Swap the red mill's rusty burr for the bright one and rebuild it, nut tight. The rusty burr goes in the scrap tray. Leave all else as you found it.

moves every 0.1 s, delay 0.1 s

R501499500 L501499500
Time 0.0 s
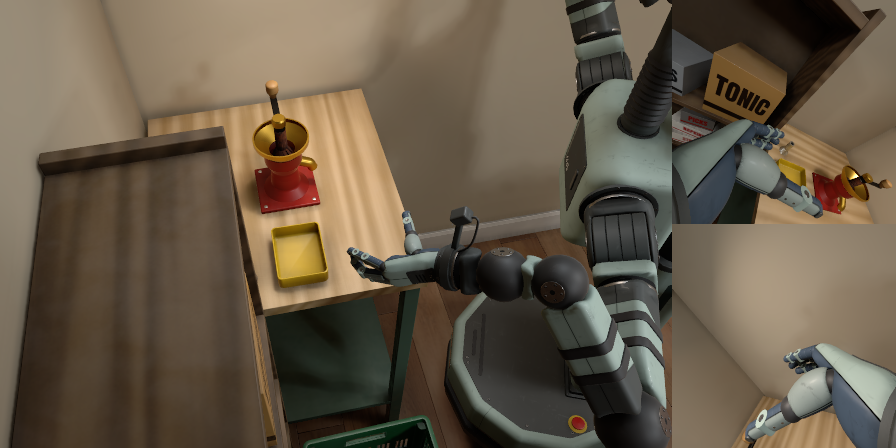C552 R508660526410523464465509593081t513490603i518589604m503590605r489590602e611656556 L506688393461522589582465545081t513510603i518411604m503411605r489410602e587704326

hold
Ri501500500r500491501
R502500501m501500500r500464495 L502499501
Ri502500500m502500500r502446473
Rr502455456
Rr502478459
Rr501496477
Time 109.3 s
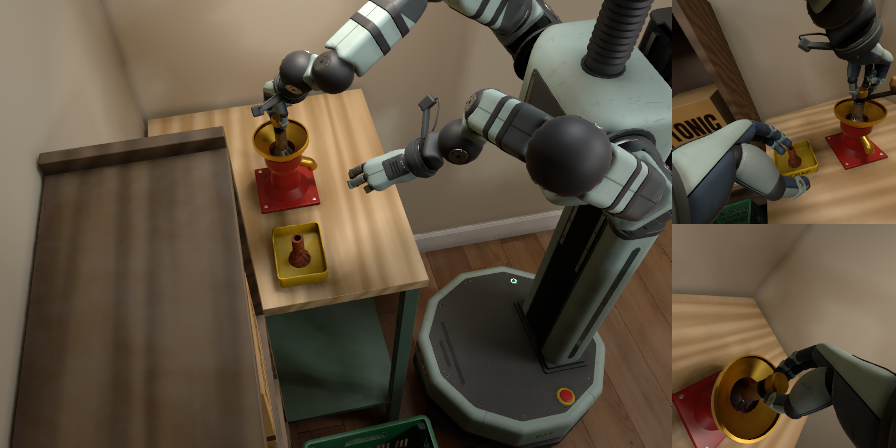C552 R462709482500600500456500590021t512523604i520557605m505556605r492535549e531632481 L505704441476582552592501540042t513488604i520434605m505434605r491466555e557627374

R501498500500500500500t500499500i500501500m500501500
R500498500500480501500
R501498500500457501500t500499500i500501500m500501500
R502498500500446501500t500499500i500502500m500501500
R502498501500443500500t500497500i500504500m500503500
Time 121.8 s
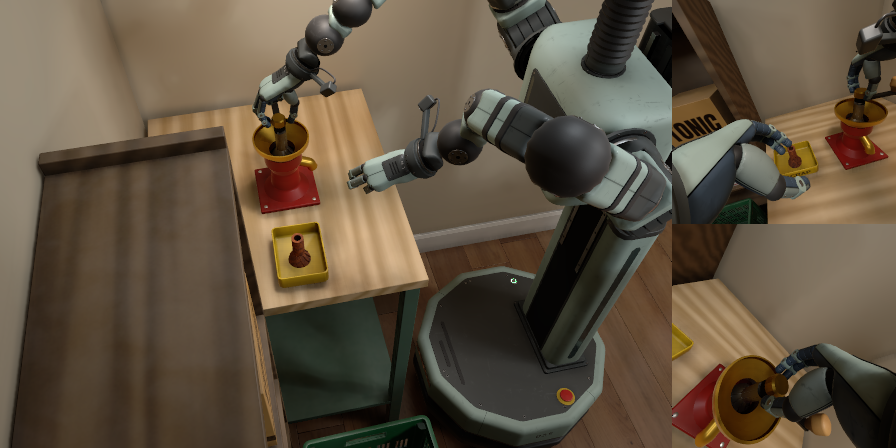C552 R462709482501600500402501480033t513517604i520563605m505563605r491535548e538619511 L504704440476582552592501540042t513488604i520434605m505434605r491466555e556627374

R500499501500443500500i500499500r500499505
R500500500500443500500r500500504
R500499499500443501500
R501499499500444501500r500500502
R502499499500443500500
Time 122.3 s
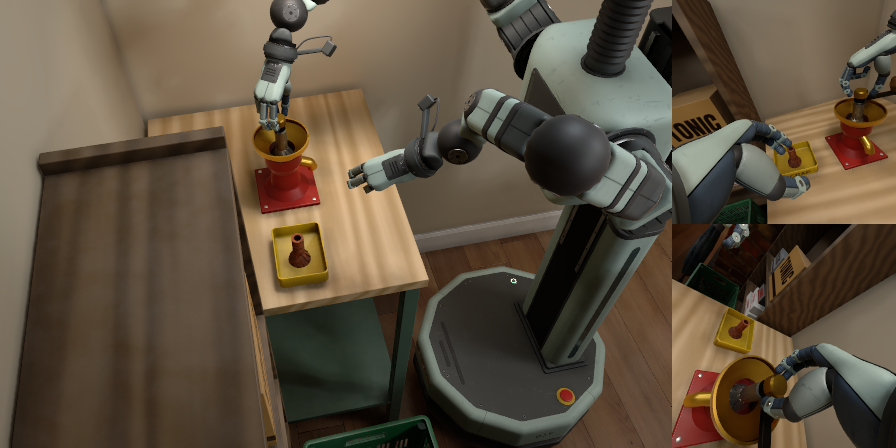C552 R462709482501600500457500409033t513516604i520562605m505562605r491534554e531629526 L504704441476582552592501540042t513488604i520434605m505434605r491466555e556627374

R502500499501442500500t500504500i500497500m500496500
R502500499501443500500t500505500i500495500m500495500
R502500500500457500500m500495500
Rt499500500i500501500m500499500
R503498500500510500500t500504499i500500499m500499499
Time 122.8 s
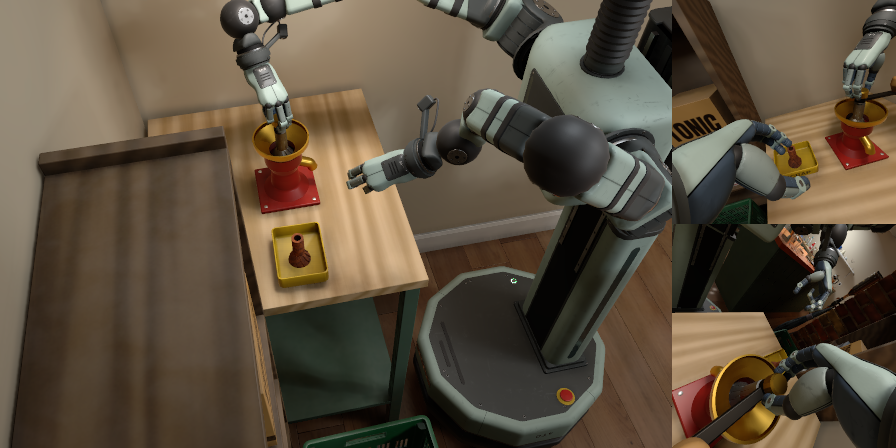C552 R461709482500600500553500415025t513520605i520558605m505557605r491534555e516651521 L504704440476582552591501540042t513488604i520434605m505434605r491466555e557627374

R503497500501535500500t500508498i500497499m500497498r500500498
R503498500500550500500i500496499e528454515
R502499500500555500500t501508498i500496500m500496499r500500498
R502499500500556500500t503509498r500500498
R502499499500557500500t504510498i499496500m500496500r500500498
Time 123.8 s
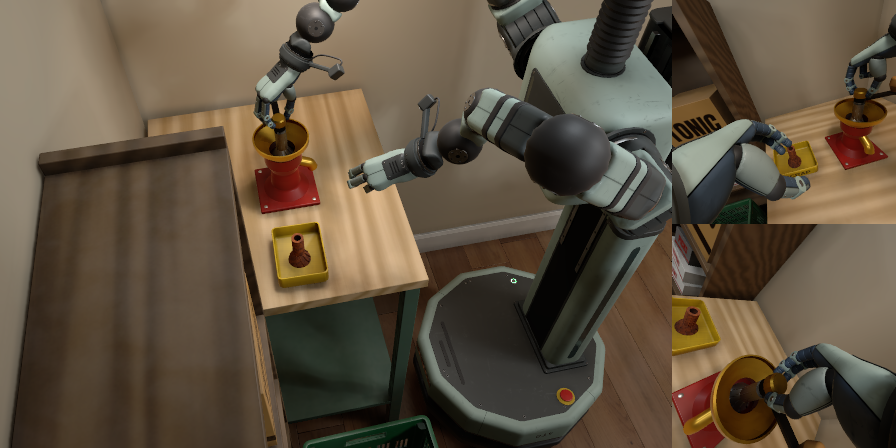C552 R462709482501600500412500452020t512524604i520557605m505556605r491534550e537621521 L504704441476582552592501540042t513488604i520434605m505434605r491466555e556627374

R502499497500556500500
R501499497500556500500
R501499497500557500500t503511497i499493498r500501498
R501499498500557500500t503510497i499494498m499495498
R500500499500557500500t503509498i499495499
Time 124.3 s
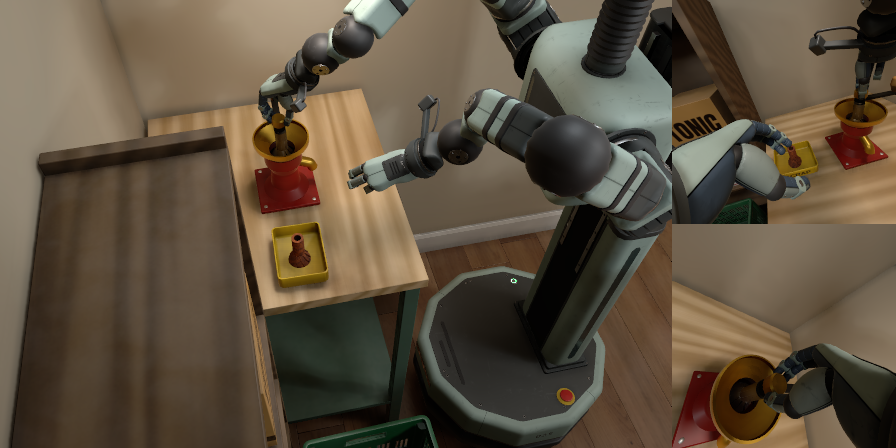C552 R462709482501600500412501548020t512523604i520556605m506555605r491535548e537621495 L504704440476582552592501540042t513488604i520434605m505434605r491466555e556627374

R501500498500545500500t503509498i499496499m500496499
R501500497500523501500t504512497i499496499
R501500498t504513497i499494499m500496499
R501499499499501500500t504511497
Rt504510498i499495499
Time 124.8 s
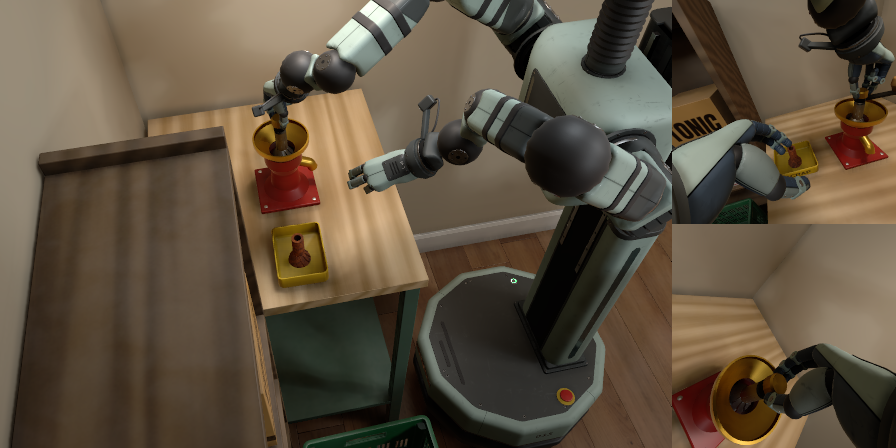C552 R462709482500600500455500589020t512523604i520556605m505555605r491536547e532631480 L504704440476582552592501540042t513488604i520434605m505434605r491466555e556627374

Rt503508499m500496499
Rt503506499i500496499m500498499r500500501
R501500498500501500500t502503499i500498499m500499499
R501500498500503500500t500501500i501500500m500499500r500500499
R501500499500491500500t500500499i500501500m500501500r500500499
R501499500500468500500t500499500
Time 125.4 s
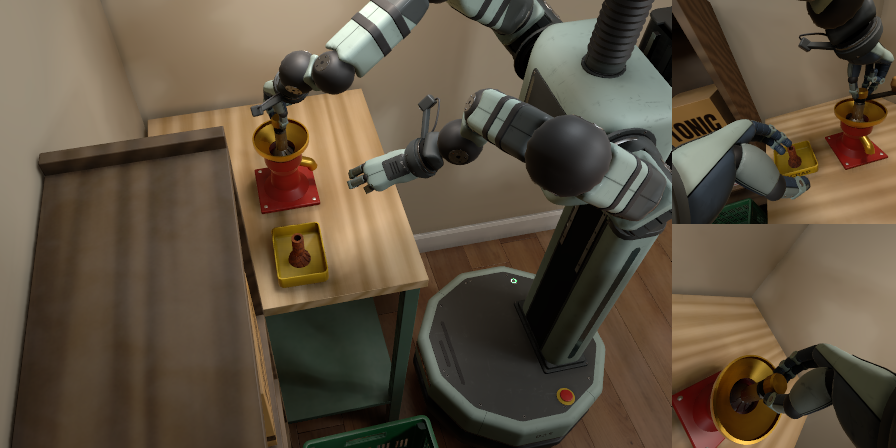C552 R462709482500600500456500590021t512522605i520557605m505556605r491536547e532632480 L505704440476582552592501540042t513488604i520434605m505434605r491466555e556627374

R502499500500450500500i499501500m500501500
R502499500500444500500t500499500i500501500m500501500
R502499500500443500500t500496500i500505500m500505500r500500501
R501499500499444500500r500499504
R501500500500444500500i500503500r500498505
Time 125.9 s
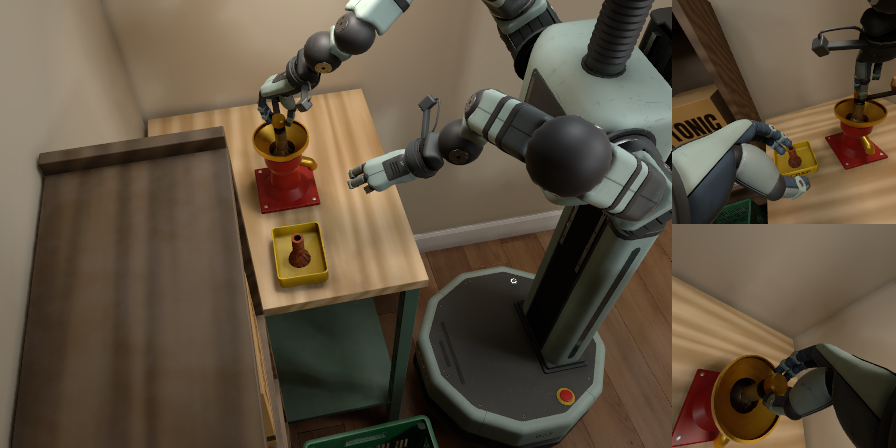C552 R462709482500600500405500531026t512520604i520559606m505559606r491536546e538619499 L505704440476582552592501540042t513488604i520434605m505434605r491466555e556627374

R500500501500443500500r500498506
R500499501500442500500m501500500r500499505e492517549
R500499501500443500500r500500504
R501499500500442501500
R501499499500443501500
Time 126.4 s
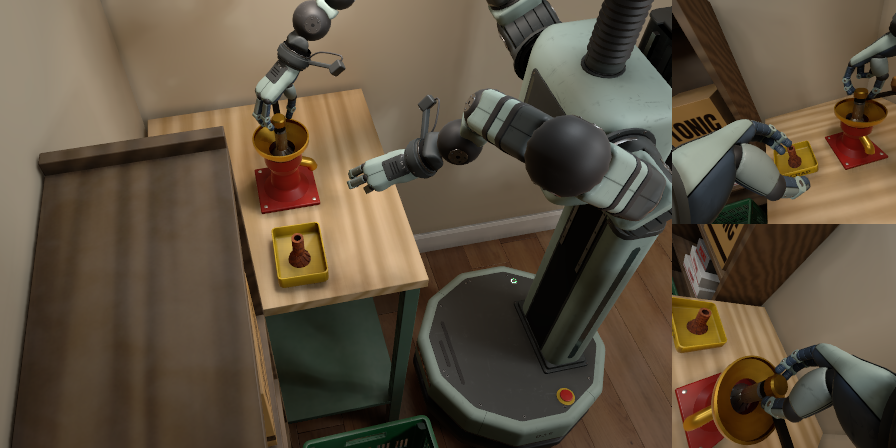C552 R462709482501600500424501435033t512517604i520562606m505562606r491534554e536624524 L504704441476582552592501540042t513488604i520434605m505434605r491466555e557627374

R501499499500444501500
R501500499500443500500
R502500499501443500500t501503500i500496500m500496500
R502500499501444500500t501505500i500494500m500494500
R502499500500457500500
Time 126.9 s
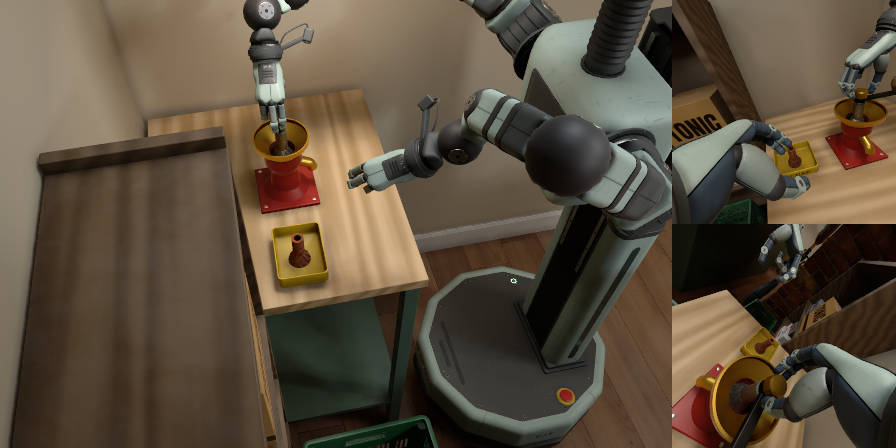C552 R462709482500600500508500400032t512517604i520562606m506562606r491534555e521641524 L504704441476582552591501540042t513488604i520434605m505434605r491466555e557627374

R502500501t500501500i500499500m500499500
R503498500500509500500t500505499i500497499m500497499
R503498500501535500500t501510498i499494499m499495498r500500498
R503498500500550500500t501514496i499492498m499493497
R503498500499555500500t502512497i499495499m500495498r500500498e531456512
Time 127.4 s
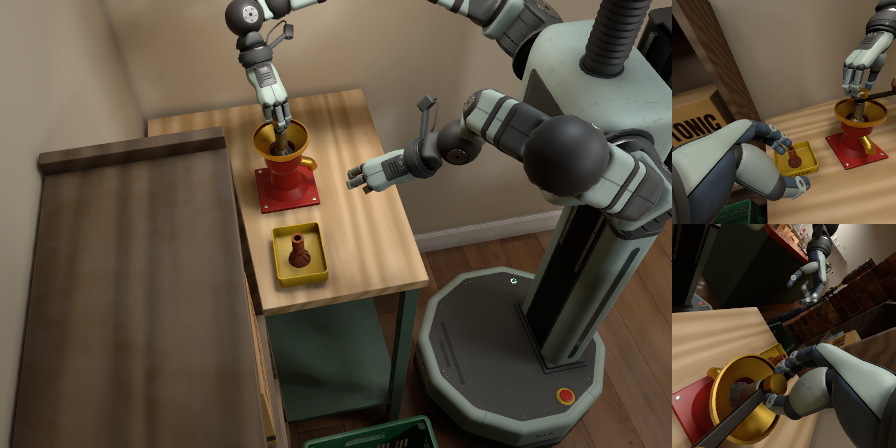C552 R462709482500600500542500409023t512521604i520557605m506556605r491534555e519646523 L504704440476582552592501540042t513488604i520434605m505434605r491466555e557627374

R502498500500557500500t504513496i499494498m500495498r500500498
R502498499500557500500r500500498
R502498499500557500500t504512497r500500498
R503498499500556500500t504512497r500500498
R502498498500557500500
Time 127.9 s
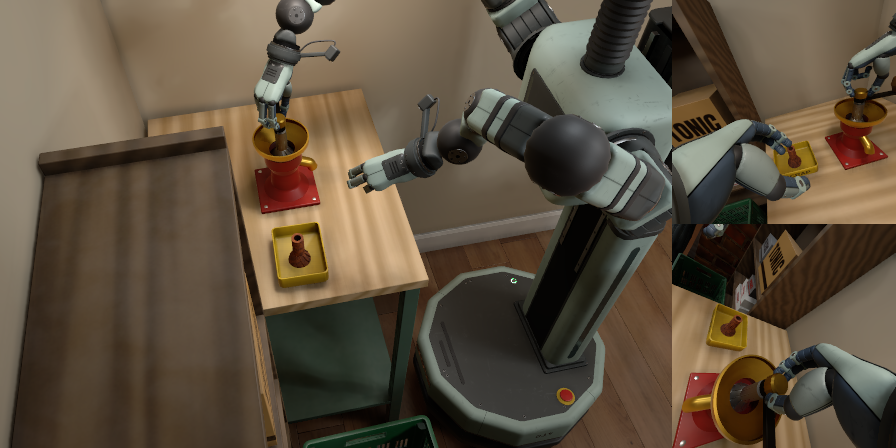C552 R462710482501600500439500421020t511523604i520556605m505555605r491534551e534626525 L504704441476582552592501540042t513488604i520434605m505434605r491466555e557627374

R502498498500556500500r500501498
R502498498500555500500
R502498498500556500500
R501498498500557501500r500501498
R501498498500556501500
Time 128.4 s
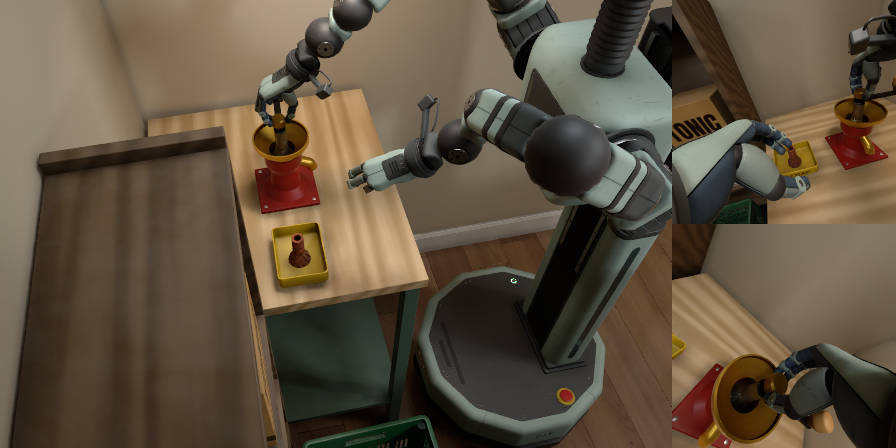C552 R462710482501600499400501510020t512523604i520556605m505555605r491535549e539618505 L504704441476582552592501540042t513488604i520434605m505434605r491466555e557627374

R501498498500557500500
R500499499500557500500
R501499498500546500500t502506499i500496499m500497499
R501498498500526501500t500501500i500501500m500501500
R501498499500498501500t501500500
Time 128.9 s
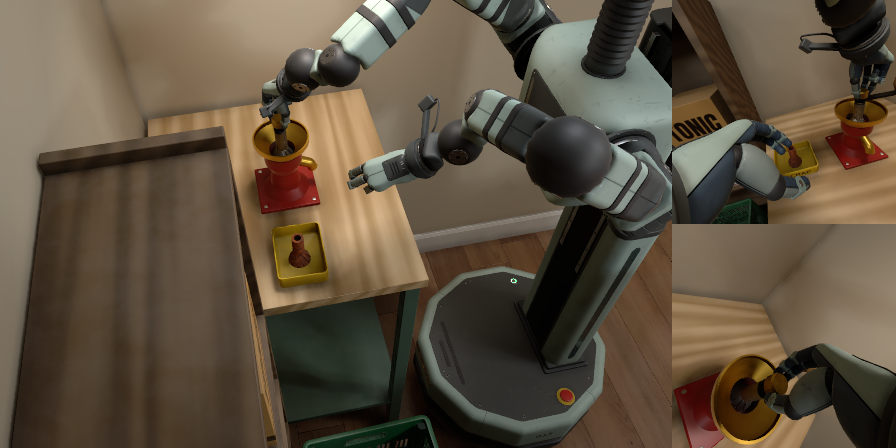C552 R462709482500600500451501587020t512523604i520556605m505555605r491536547e533630481 L504704440476582552592501540042t513488604i520434605m505434605r491466555e557627374

R501498500500469500500t501499500i500501500m500501500
R502498500500450500500i500501500
R502499500500443500500t500499500i500501500m500501500
R502500499500444500500t500497500i500504500m500503500
R501500500500444501500m500503500e505491556
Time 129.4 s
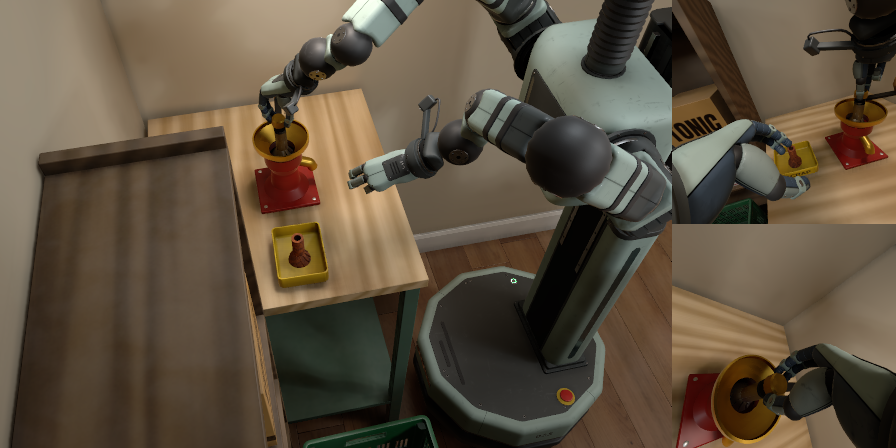C552 R462709482501600500413501549025t512521604i520559605m505558605r491536547e537621493 L505704440476582552592501540042t513488604i520434605m505434605r491466555e557627374

R501499500500444501500i500502500
R501499501500443500500
R501499501500443500500t500499500r500499504
R500499501500443500500t501499500m500501500
R500499500500442500500r500499505
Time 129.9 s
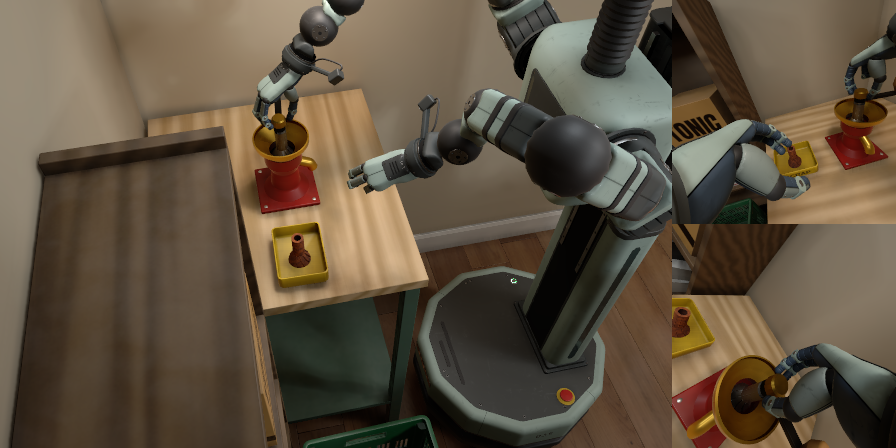C552 R462709482501600500412501452030t512518604i520561605m505561605r491535548e537621520 L504704441476582552592501540042t513488604i520434605m505434605r491466555e557627374

R500500499500443501500t501499500r500499504
R501500499500443501500i500501500r500499504
R502499499501443500500
R502499499501443500500t500503500i500497500m500497500
R502499499500444500500t500504500i500495500m500495500
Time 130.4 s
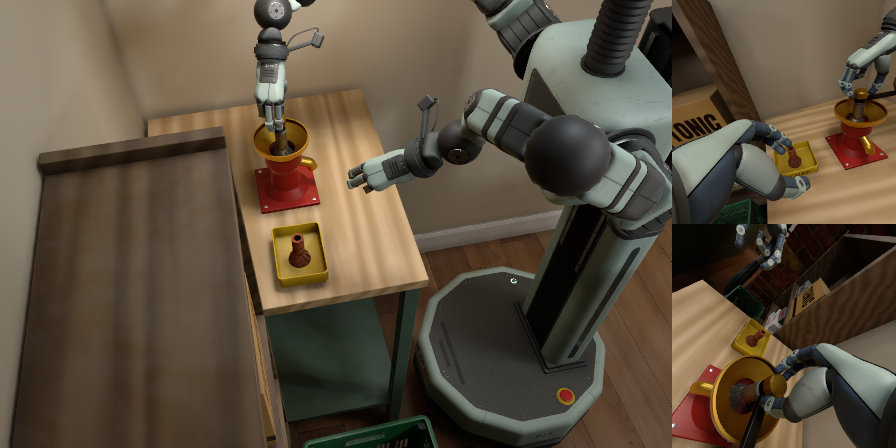C552 R462709482500600500498500400032t513517604i520562605m505562605r491534555e525637525 L504704441476582552591501540042t513488604i520434605m505434605r491466555e557627374

R502500501500458500500t500504500
R502500501t499500500i499500500m501500500
R503498499500509500500t500505499i500498499m500498499
R503497499500535500500t501510498i499495499m500496499r500500498
R503498500500550500500t501514497i500493499m499493498
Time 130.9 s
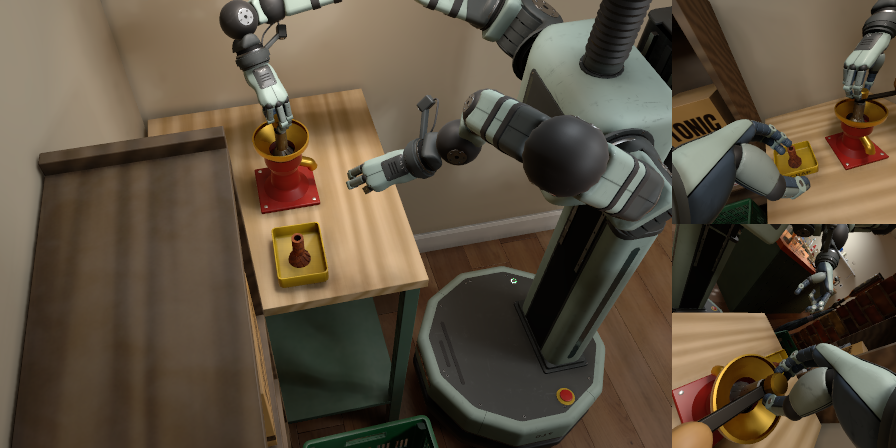C552 R462709482500600500548500412025t512520604i519558605m506558605r491534555e516651521 L504704440476582552592501540042t513488604i520434605m505434605r491466555e557627374

R503498500500555500500r500500497e531454510
R502498499500557500500t503514497i499494499
R502499499500557500500i499493498m500494498r500500498
R502499499500557500500r500500498
R502499499500557500500t504513496r500500498
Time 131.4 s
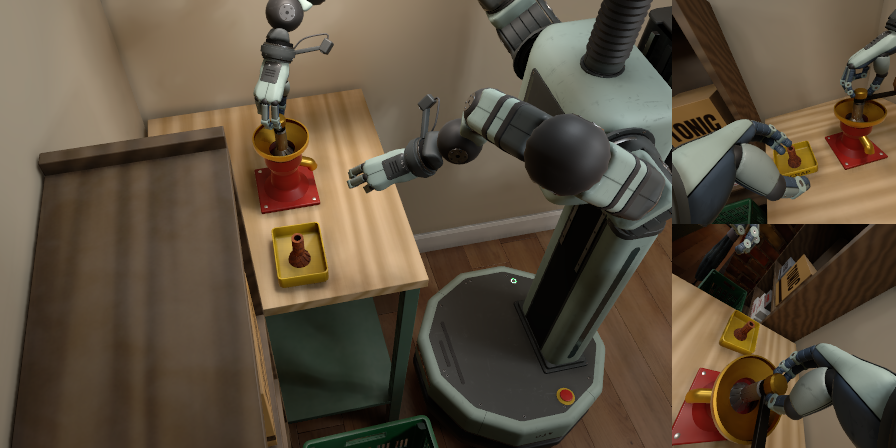C552 R462709482501600500456500410021t510523604i520556605m505556605r491534552e531629526 L504704441476582552592501540042t513488604i520434605m505434605r491466555e557627374

R502499498500556500500
R502499498500556500500r500501498
R502499498500556500500
R502498498500556500500
R501499498500557500500t504513497r500501498
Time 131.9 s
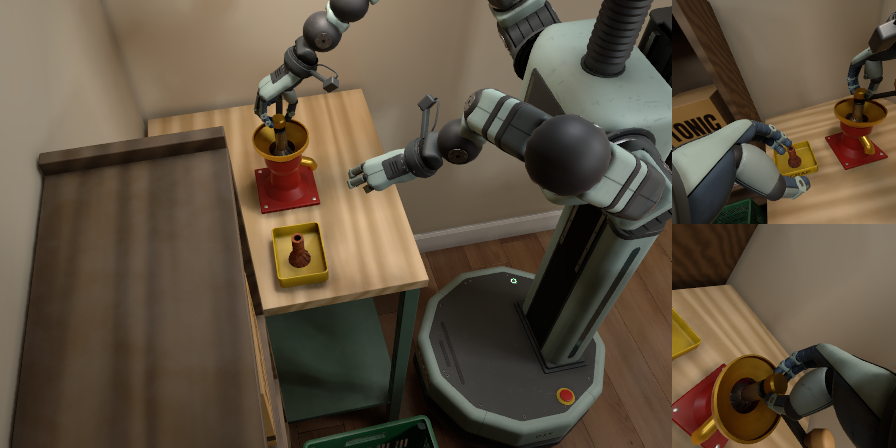C552 R462710482501600499402501480020t511523604i520556605m505556605r491534549e539619510 L504704441476582552592501540042t513488604i520434605m505434605r491466555e557627374

R501499498500556501500
R501499498501557501500
R500499499501557500500
R501499498500545500500
R501499498500524501500
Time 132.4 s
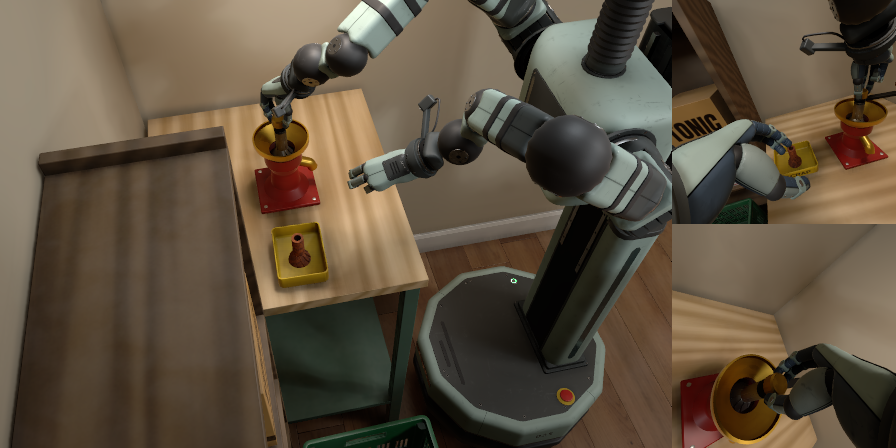C552 R462709482501600500438500578020t511522604i520556605m505555604r491535547e534627484 L505704440476582552592501540042t513488604i520434605m505434605r491466555e557627374

hold
hold
hold
hold
R501499499499502500500t502507498i499496499m500497499
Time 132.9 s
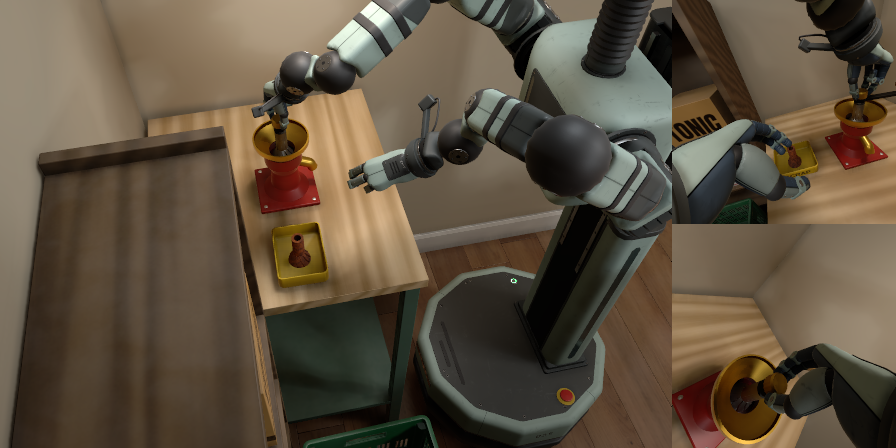C552 R462709482500600500455500590020t511523604i520556605m505555605r491535547e532631479 L505704440476582552592501540042t513488604i520434605m505434605r491466555e557627374

R501499500499500500500t500499500i500499500m500499500
R500499500500480500500i500501500m500501500
R501499500501457500500
R502498500500446500500t501500500i500502500m500501500
R503499500499444500500t500499500m500501500
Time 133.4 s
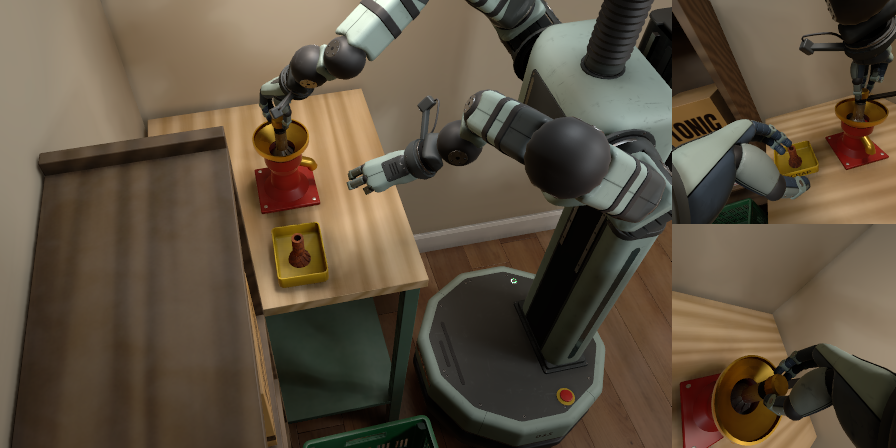C552 R462709482501600501425500566024t511521604i520558605m505557605r491535547e535626486 L504704440476582552592501540042t513488604i520434605m505434605r491466555e557627374

R502499500499444501500t500496500i500504500m500504500
R501499500500444501500
R500499500500444500500
R500499500500444500500t501498500i500501500r500499503
R500499501500443501500r500498505
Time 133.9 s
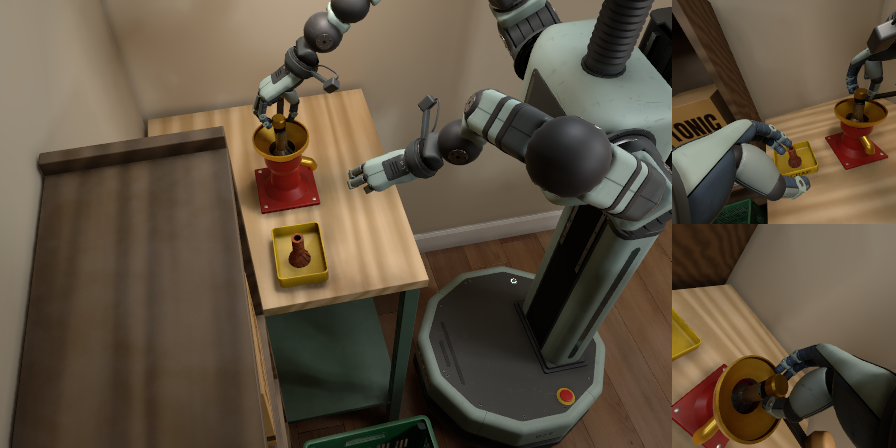C552 R462709482501600500402501480031t511518604i520562605m505561605r491535547e539619512 L504704440476582552592501540042t513488604i520434605m505434605r491466555e557627374

R501500501500443501500r501498505
R501500500501442500500r500499505
R501499499501443500500m501500500r500500504
R501499499500442500500
R502500499500443500500t501501500i500498500m500499500
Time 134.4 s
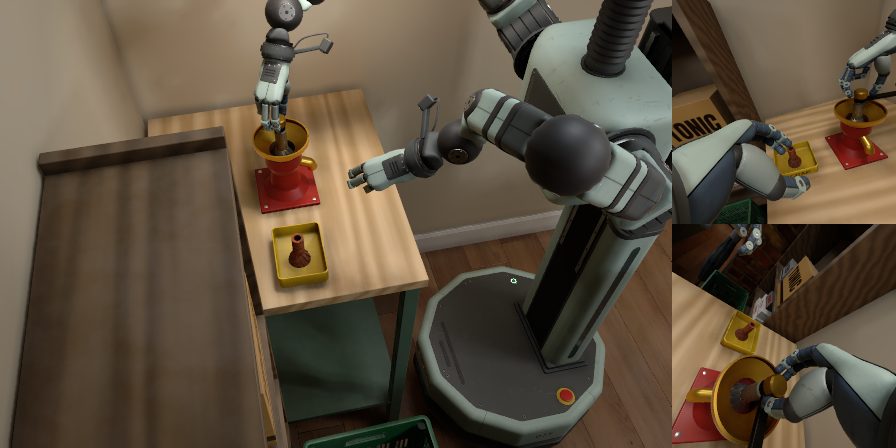C552 R462709482500600500476500403032t512517604i520562605m505561605r491533554e529630525 L504704441476582552592501540042t513488604i520434605m505434605r491466555e557627374

R502500499500443500500t501505500i500495500m500495500
R502499500500448500500
R502500501500468500500t500504500i500495500m500495500
R502500500500494500500t499500500i500499500m500501500
R503498499501522500500t500504499i500498499m500499499r500500499
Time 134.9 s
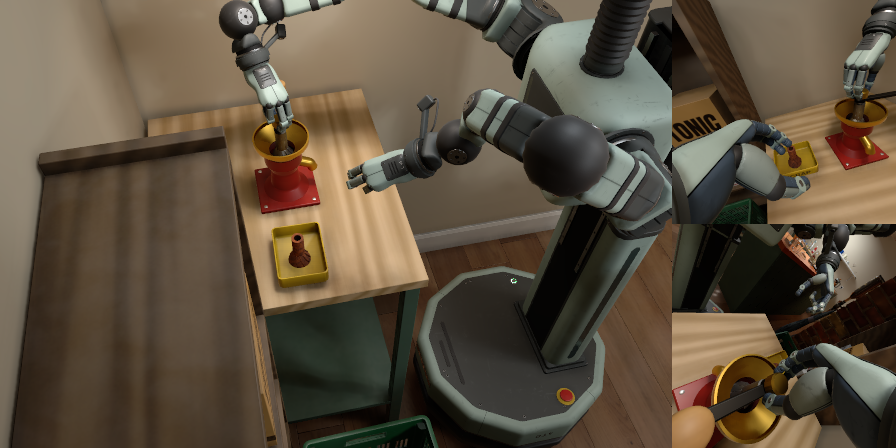C552 R461710482500600500553500415024t513521604i520557605m505557605r491534555e515653520 L504704440476582552592501540042t513488604i520434605m505434605r491466555e557627374

R503498499500542500500t501510498i499496499m500497499r500500498
R503498500500552500500t501513496i499494498m500494498e529451511
R502498500500553500500t501509498i499496499m500496499r500500497
R501498500500554500500t502511497i499494499m500494498
R501498499500554500500t503511498m500493498r500500498
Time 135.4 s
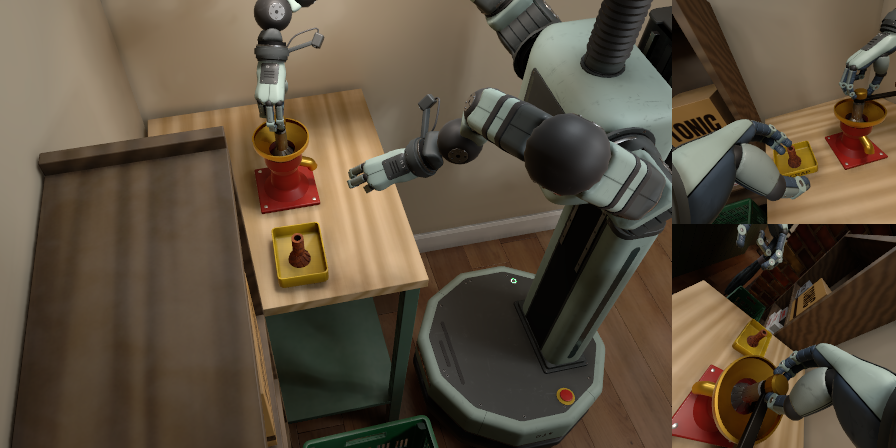C552 R462710482501600500478500402021t511523604i520556605m505557605r491534553e526634525 L504704441476582552592501540042t513488604i520434605m505434605r491466555e557627374

R501498499500553500500r500500498
R502498500500553501500t502512497r500500498
R502498499500553501500
R502499499500553500500i499493498m499492497r500501498
R501499499500553500500
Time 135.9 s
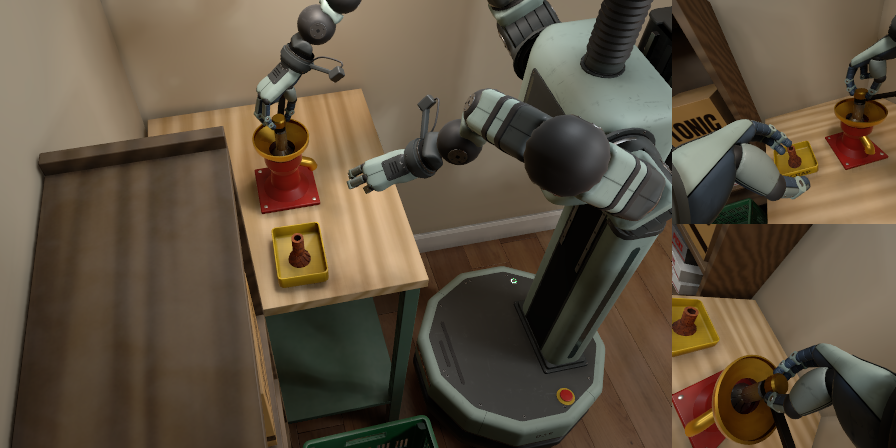C552 R462710482500600499407500463020t512524604i520556605m506557605r491534550e538620518 L504704440476582552592501540042t513488604i520434605m505434605r491466555e556627374

R501499499500553500500
R501499499500553500500t503511497r500501498
R501499500500553500500
R501499500500554500500
R502499499500551500500t505509498i499494498m500494498r500501499
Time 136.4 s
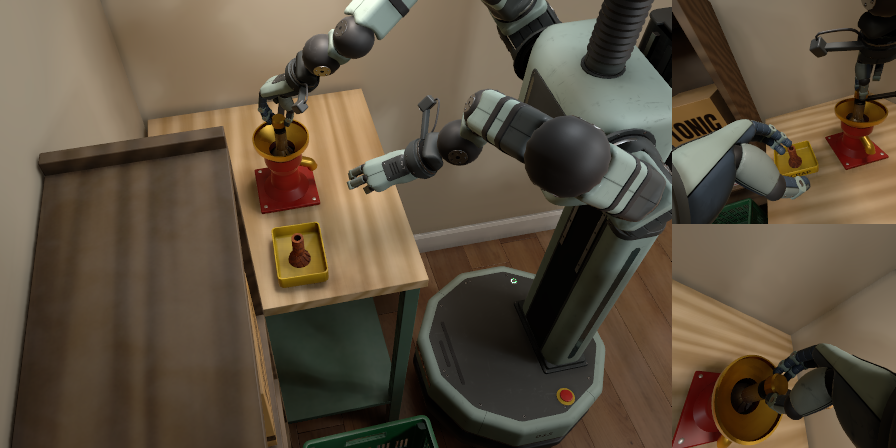C552 R462710482500600500416500554020t510523604i520556605m505556605r491535547e538620493 L504704440476582552592501540042t513488604i520434605m505434605r491466555e556627374

R501499498499532500500t505508498m500497499
R501499498t506509498m500496499
Rt507511497i498494498m500495498
Rt508512497i498493498m500494498
Rt506509498i499495499m500496499
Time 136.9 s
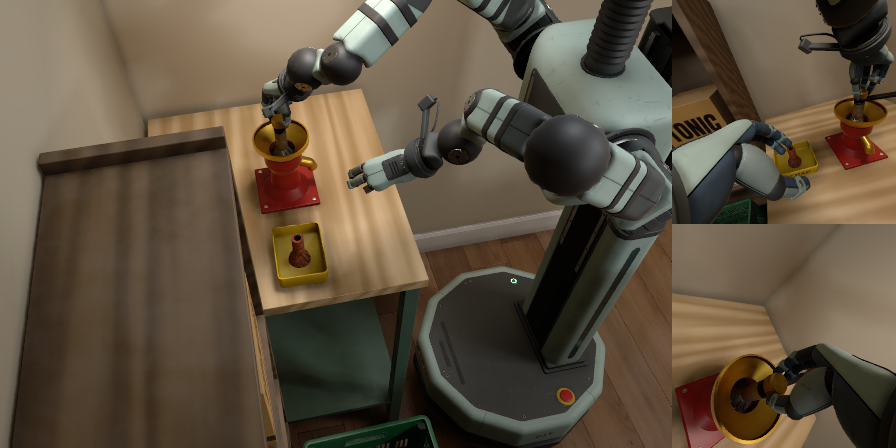C552 R462710482500600500443500582019t510524604i520556605m505555604r491536546e534627482 L504704441476582552592501540042t513488604i520434605m505434605r491466555e556627374

R501499499500500500500t502503500i500498500m500499500
Rt500499500i501500500m500501500
hold
Rt500499500i500501500m500501500
Rt500499500
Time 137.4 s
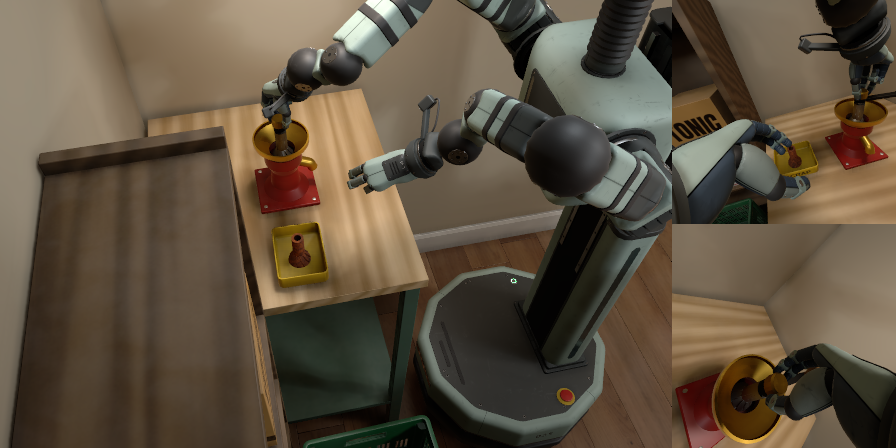C552 R462709482500600500443500582023t509522604i521557605m505558605r491536546e534628482 L504704440476582552592501540042t513488604i520434605m505434605r491466555e557627374

Rt500496500i499503500m500503500
Rt500496500i499504500m500504500
hold
Rt501498500i500501500r500499502
R501499501500496500500t502498500r500499504
R501499501500478500500i499500500r500499505
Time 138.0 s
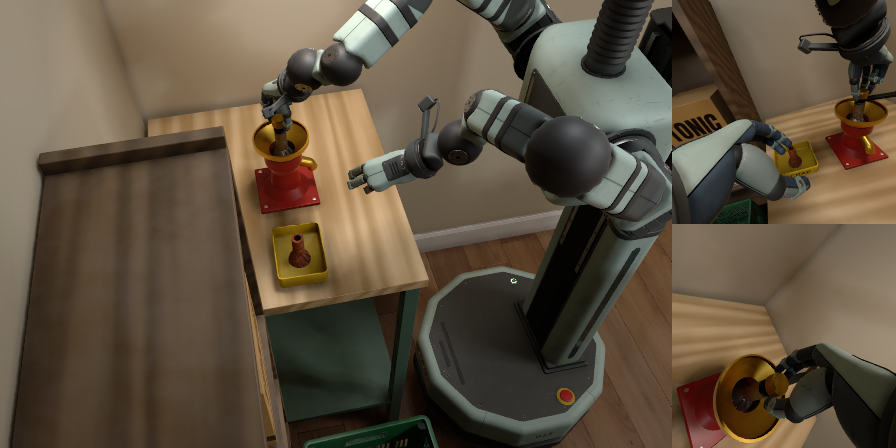C552 R462710482500600500443500582030t509519604i520561605m505562605r491536547e534628482 L504704440476582552592501540042t513488604i520434605m505434605r491466555e556627374

R501499501500457500500t502499501i499501500r500499505
R502499502500447501500r500499504
R502499502500445501500r500499504
R502499501500445500500t501500500
R501499501500445500500
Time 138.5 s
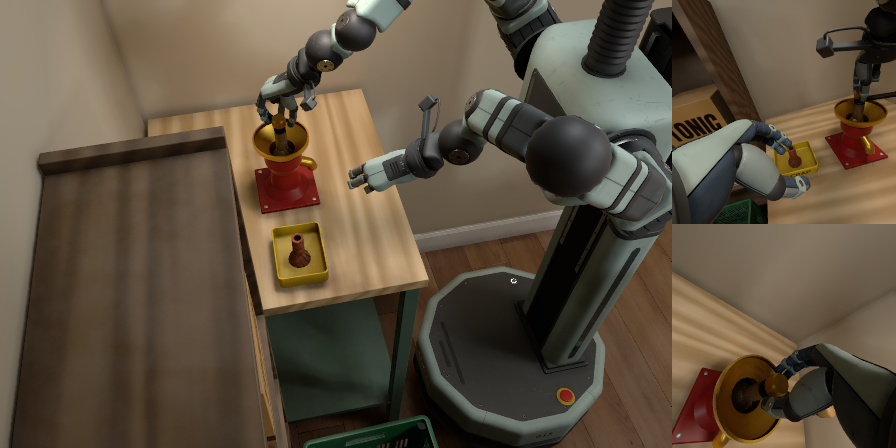C552 R462710482500600500403500524032t512517605i520562605m505562605r491534554e539619499 L505704440476582552592501540042t513488604i520434605m505434605r491466555e556627374

R500499501500445500500
R500499501500445500500t500503500i500498500m500499500
R501500500500444501500t500505500i500495500m500495500
R501500500500447501500t500505500i500495500
R501499500500466501500t500505500i500495500m500495500
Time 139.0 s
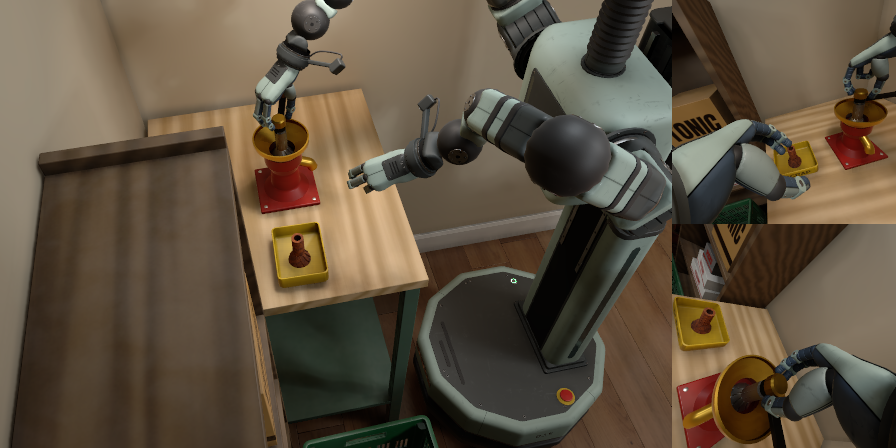C552 R462709482501600500427500432029t512519605i520560605m505561605r491534555e535623522 L504704441476582552592501540042t513488604i520434605m505434605r491466555e556627374

R501499500500487500500t500501500i500499500m501500500
Rt501510497i500494498m500496498r500500499
R503499499500501500500t502523492i499488497m500490496r500500498
R502499499500508500500t504533484i498482494m499484493
R502499499500518500500m499484493r500500498
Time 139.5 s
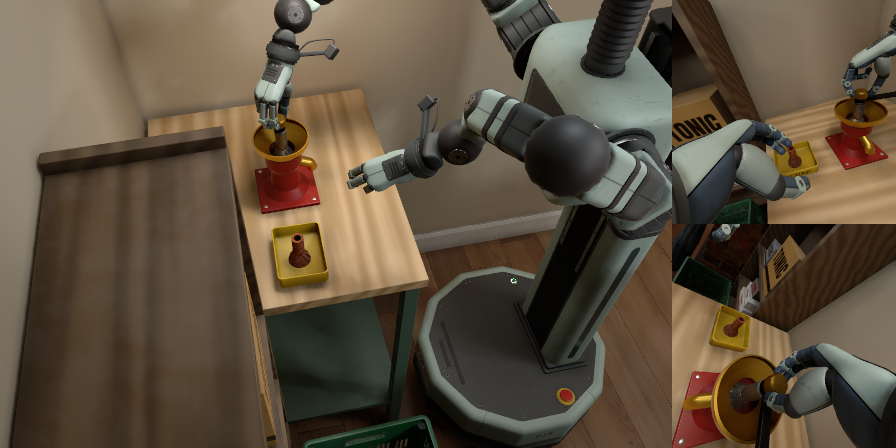C552 R462710482500600500450500413021t512524604i520557605m505557605r491534554e532627525 L504704440476582552592501540042t513488604i520434605m505434605r491466555e557627374

R501499499500530500500t505532485i497482494m499482493r500500498e510489493
R501498499500539500500r500500498
R500498499501544500500t508532485r500500498
R500499500501545500500t510530486i497484494r500500498
R501499500500545500500t512527489i497486495m500486494r500500498
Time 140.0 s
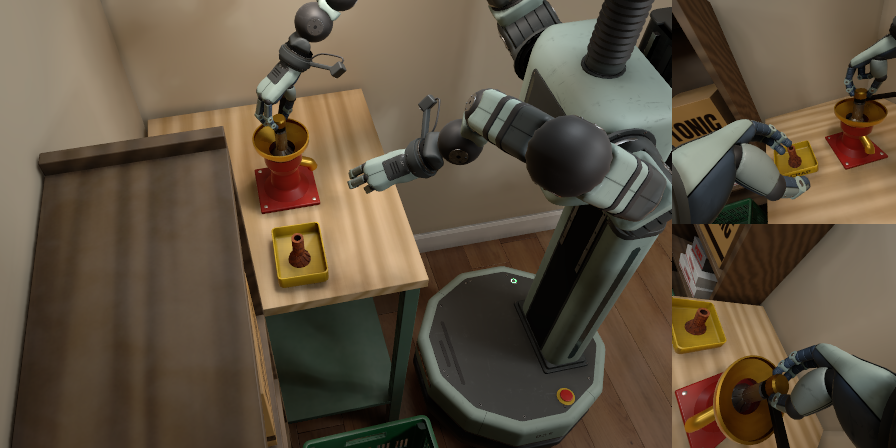C552 R462710482501600500412501452017t507526603i521555605m504556605r491534551e537621519 L505704440476582552592501540042t513488604i520434605m505434605r491466555e557627374

R501499500500545500500t514521492i498490497m500490496r500501498
R502499500500545500500t515517495i498493498m500492497r500501498
R502499500500542500500t516514496i498495498m500494497r500501498
R502499498499527500500t515511497i497495498m500495498r500501498
R502498497499511500500t513507499m500497499
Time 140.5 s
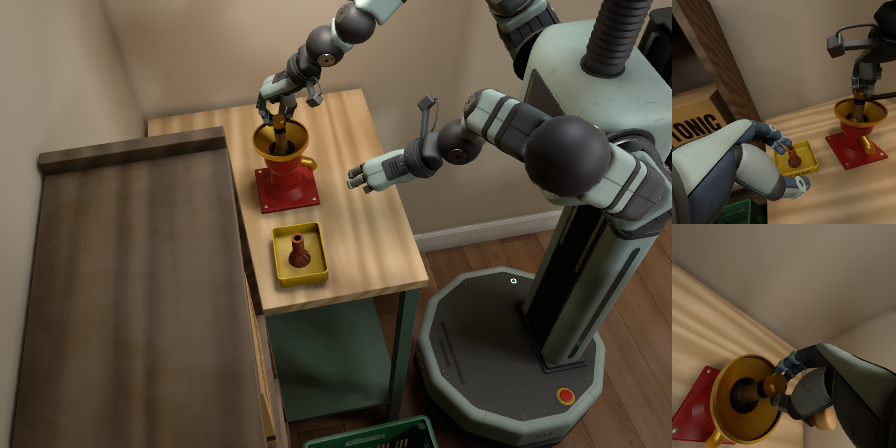C552 R462710483500600500402500522016t504526603i522555605m505555605r491535549e539619499 L504704441476582552592501540042t513488604i520434605m505434605r491466555e557627374

Rt513508498i498491498r500501499
R500498495500500500500t515516494i498487496m500495498
Rt512515495i498489497
Rt504505499i499497499m500499500
Rt500499500i500501500m500502500
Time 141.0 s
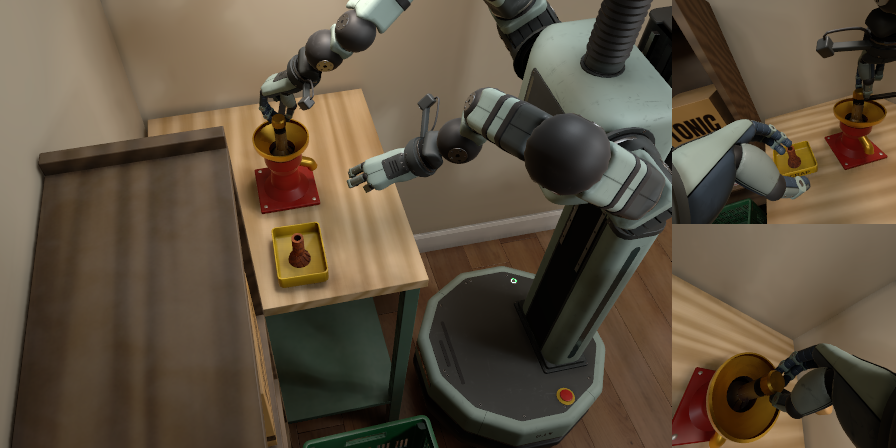C552 R462710484500600500408500538013t507528603i520556605m505551603r491536547e538620496 L504704441476582552592501540042t513488604i520434605m505434605r491466555e557627374

Ri500502500
R501499494t502499500m500502500
Rt502499500i500501500m500502500
Rt503497500i500503500m500503500
Rt505492501i500505500m500507501r500499503
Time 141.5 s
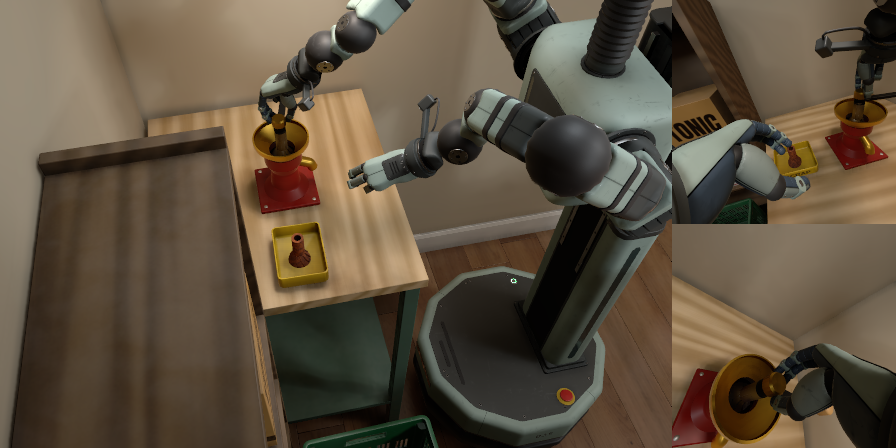C552 R462710483499600500408499538019t504525603i520558605m505555604r491536547e538620496 L504704441476582552591501540042t513488604i520434605m505434605r491466555e557627374

Rt508491501i500505500m500508501r500498505
Rt507493501i500503500m500507501r500498506
R501499500500497500500t504498501i500499500m500503501r500499505
R501499501500483500500i500499500m500499501r500500504
R502499502500467500500m500498500
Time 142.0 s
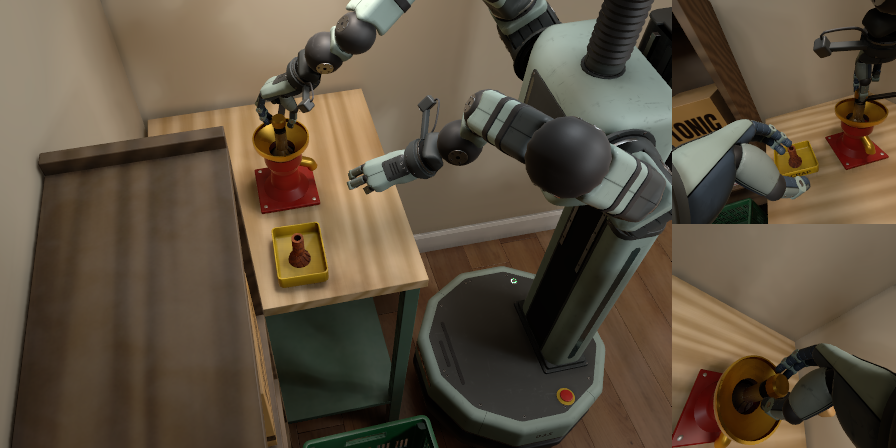C552 R462710481500600500407500536035t512516604i520563605m505564605r491534553e538620496 L504704440476582552591501540042t513488604i520434605m505434605r491466555e557627374

R502499503500458500500
R501500502500457500500t500502500i500498500m500498500
R500499501500457500500t500505500i500495500m500495500
R501499500500459500500
R501499500500474501500t500505500i500495500m500495500
